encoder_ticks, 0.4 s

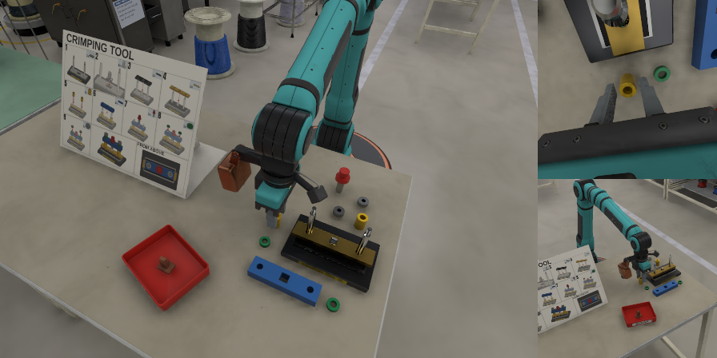R joints -5 8 97 0 75 92, 731 59 36, 0 0 -100, 100 5 0, 35. Base. Camera 1091 219 564, -61 -31 -73, -48 88 3
1991,2140,3152,2048,2899,3098,35,0,0,2048

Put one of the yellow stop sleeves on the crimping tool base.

1991,2139,3151,2047,2899,3102,0,0,0,2048
